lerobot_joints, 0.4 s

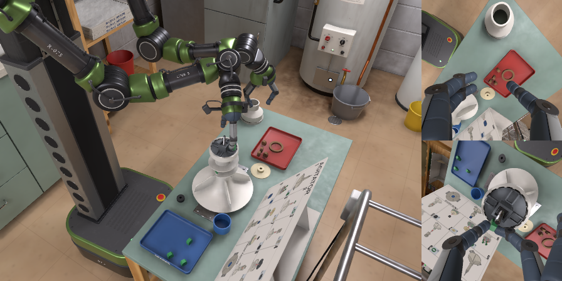R joints -37 26 76 -59 -102 -97, 580 -15 996, 13 -27 -95, -48 82 -30, 50, tips 0 -11 145, 12 103 128, -12 11 145. L joints 3 9 96 -17 -69 -154, 579 279 942, 0 0 -100, 88 48 0, 51, tips 0 34 146, 12 -33 146, -12 -33 146. Torso joints 736. Base. Camera 814 -680 1722, -29 64 -71, 91 41 0
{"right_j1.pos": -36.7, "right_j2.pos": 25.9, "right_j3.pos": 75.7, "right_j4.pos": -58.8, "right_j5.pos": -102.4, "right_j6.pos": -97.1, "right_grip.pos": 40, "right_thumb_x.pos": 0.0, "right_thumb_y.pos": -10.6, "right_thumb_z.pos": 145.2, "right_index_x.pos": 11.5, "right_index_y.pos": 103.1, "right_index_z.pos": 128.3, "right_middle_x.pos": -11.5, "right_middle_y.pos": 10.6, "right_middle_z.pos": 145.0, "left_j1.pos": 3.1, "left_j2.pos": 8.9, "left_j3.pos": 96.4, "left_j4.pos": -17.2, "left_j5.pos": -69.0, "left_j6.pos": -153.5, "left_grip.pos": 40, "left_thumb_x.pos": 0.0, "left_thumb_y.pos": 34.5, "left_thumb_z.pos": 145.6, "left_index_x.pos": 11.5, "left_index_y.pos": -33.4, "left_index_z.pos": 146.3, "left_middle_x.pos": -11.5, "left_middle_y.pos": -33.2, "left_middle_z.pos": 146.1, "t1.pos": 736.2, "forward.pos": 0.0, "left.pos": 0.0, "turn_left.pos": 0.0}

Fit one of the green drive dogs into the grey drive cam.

{"right_j1.pos": -36.6, "right_j2.pos": 25.3, "right_j3.pos": 75.2, "right_j4.pos": -58.0, "right_j5.pos": -101.3, "right_j6.pos": -96.2, "right_grip.pos": 28, "right_thumb_x.pos": 0.0, "right_thumb_y.pos": -6.2, "right_thumb_z.pos": 143.7, "right_index_x.pos": 11.5, "right_index_y.pos": 103.4, "right_index_z.pos": 128.0, "right_middle_x.pos": -11.5, "right_middle_y.pos": 3.4, "right_middle_z.pos": 142.0, "left_j1.pos": 3.1, "left_j2.pos": 8.9, "left_j3.pos": 96.4, "left_j4.pos": -17.2, "left_j5.pos": -69.0, "left_j6.pos": -153.5, "left_grip.pos": 40, "left_thumb_x.pos": 0.0, "left_thumb_y.pos": 34.4, "left_thumb_z.pos": 145.6, "left_index_x.pos": 11.5, "left_index_y.pos": -32.9, "left_index_z.pos": 146.2, "left_middle_x.pos": -11.5, "left_middle_y.pos": -33.3, "left_middle_z.pos": 146.1, "t1.pos": 736.2, "forward.pos": 0.2, "left.pos": 0.0, "turn_left.pos": 0.0}
